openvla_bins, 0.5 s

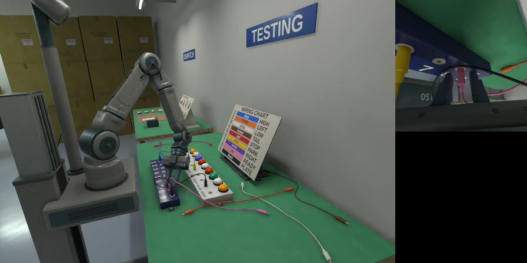R -114 223 906, -20 88 -44, 94 4 -34, 27. Base. Camera 514, -6 -96 -28

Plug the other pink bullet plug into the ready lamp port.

142 65 143 135 113 125 62 128 128 128
